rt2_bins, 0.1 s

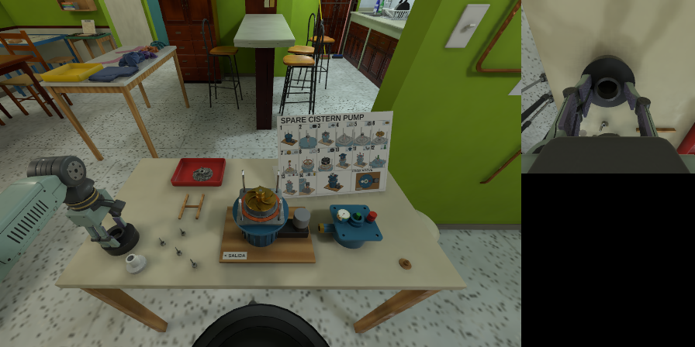R 559 435 54, 0 0 -100, 100 0 0, 54. Base. Head 0 43. Camera 239 0 594, 73 0 -68, 0 -100 0

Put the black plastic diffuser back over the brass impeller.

0 128 128 128 128 128 128 191 128 128 128 128 128
